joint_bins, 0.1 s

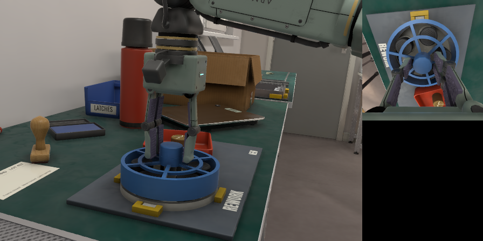R joints -96 112 79 90 67 100 -99, 578 372 78, 0 0 -100, 99 17 0, 47. Torso joints 518. Camera 285 819 247, 51 -83 -23, -84 -54 6

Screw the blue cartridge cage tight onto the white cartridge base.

128 128 128 128 128 128 128 99 128
